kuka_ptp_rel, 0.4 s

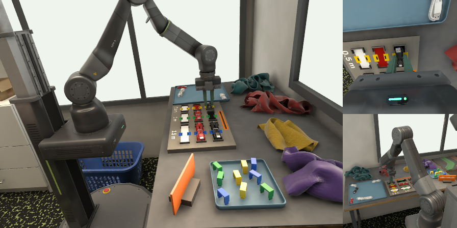R joints -20 48 81 0 50 -71, 585 118 36, 0 0 -100, 100 1 0, 18. Torso joints 422. Base. Camera 510 -841 433, -10 90 -41, 99 6 -11

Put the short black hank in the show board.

PTP_REL {A1 -0.01, A2 0.13, A3 0.01, A4 0.00, A5 -0.14, A6 0.01}
GRIP(29.9)
